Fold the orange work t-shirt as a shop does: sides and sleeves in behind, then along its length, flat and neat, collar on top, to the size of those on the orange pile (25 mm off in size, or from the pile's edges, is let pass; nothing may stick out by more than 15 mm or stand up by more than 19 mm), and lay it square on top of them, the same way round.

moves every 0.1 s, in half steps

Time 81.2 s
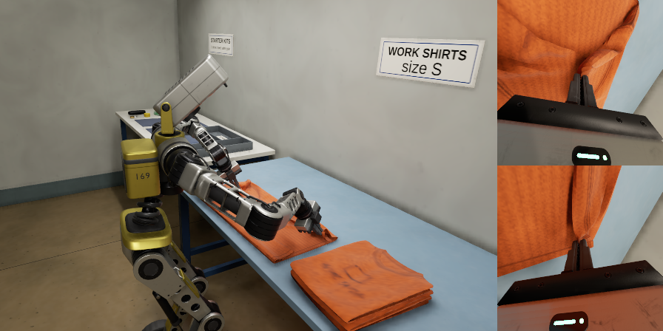C520 R569678545554578532541442571002e511622462 L490676637542587525581452532003e428611682

R498504500 L491508495
hold
hold
hold
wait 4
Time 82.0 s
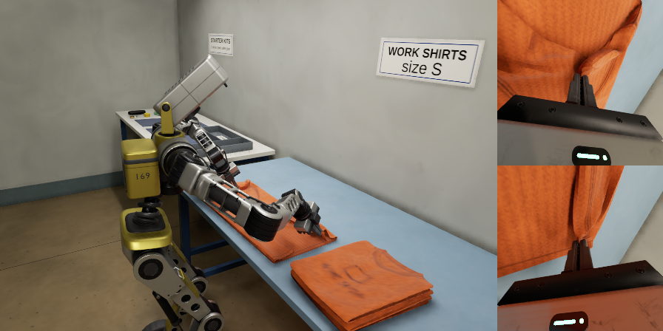C520 R569678545555577532539442572002e511622461 L488677636543587526581451532003e428612682

hold
L498500500
R498500498500498500500 L496500498498500502500
R495500495498496502500 L493500495497500506500
R493500495496496501500 L491498495497502508500
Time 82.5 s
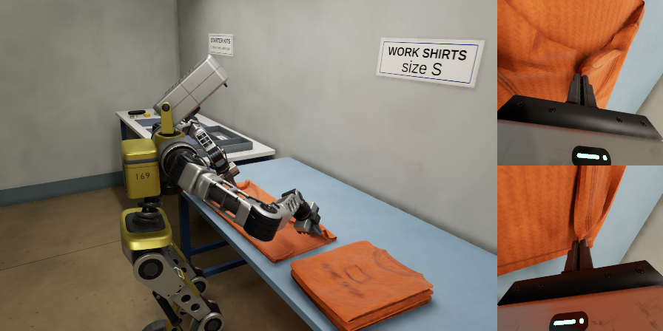C520 R568678544554577532538443573002e510622461 L487677636541588524582453532003e428611682

R493502495496496503500 L489500495495502507500
R491502495494496503500 L489500495493500509500
R491500495494496503500 L489500493495500509500
R491500495494496503500 L489500493495500509500
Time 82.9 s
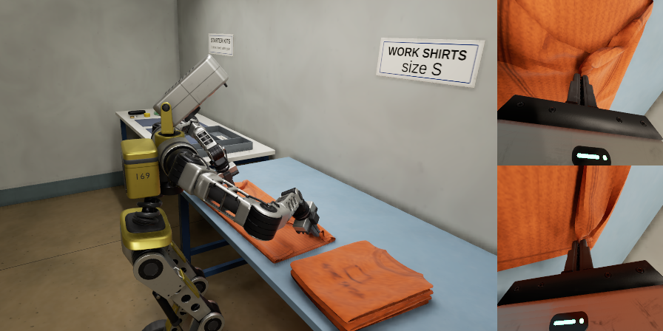C520 R566678543551580530537447576002e510621461 L485677634535592520585460534003e428611682

R493500495496496503500 L489500495495500509500
R493500495496496501500 L488500496495500507500
R495500495496498501500 L490500497497500506500
hold
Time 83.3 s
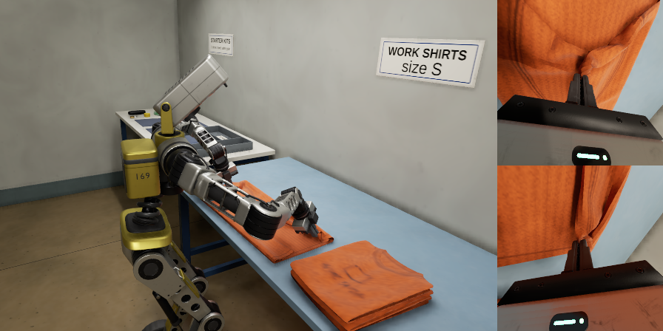C520 R565678542550582529536450579002e510620460 L483677633530594518587466535003e427610682

L500500498500500502500
R500502500500498500500
hold
hold
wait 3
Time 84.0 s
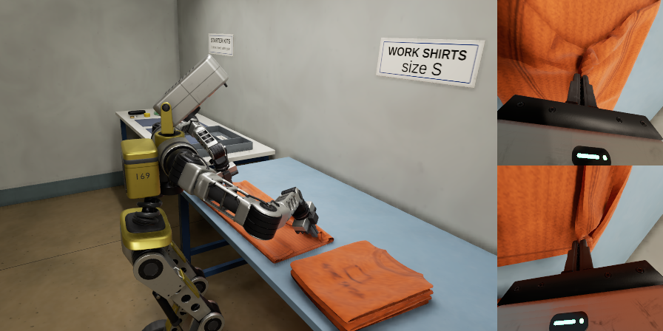C520 R565679542549582529536450579002e510620460 L483677633529594518587466535003e428610682

R498496498500500500538 L496498499500500500540
R496494498 L494496497500500500540
R494494497 L494494497500500500540
R494494497 L496494498500502500517
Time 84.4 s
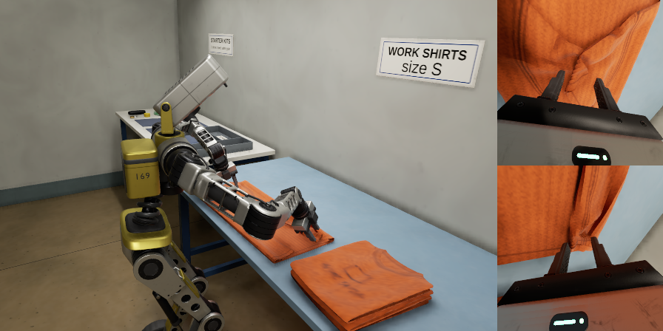C520 R564678541549582529536450579040e510620459 L482676633529594518587466535057e427610682

R498490500496494501500 L502490498500508502500
R499484504493488505500 L506486499499516506500
R501480508491484507500 L510482499499520508500
R501478508489482509500 L510480499499524508500
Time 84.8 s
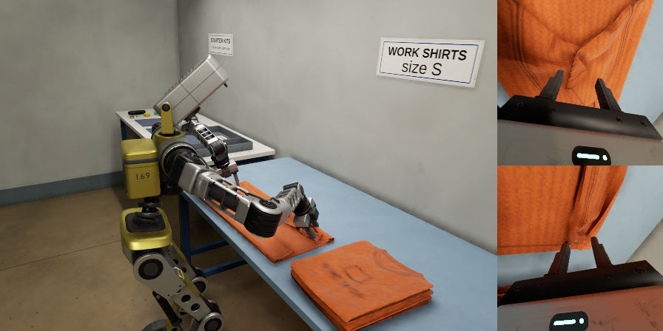C520 R563675542544585529531455584040e511618460 L483674632528595514592470526060e427608682

R503476508487480508500 L512480500501526508500
R503476508485478510500 L514480502501528508500
R503478510485476510500 L516480502501532510500
R504480513485474510500 L518482502500532512500
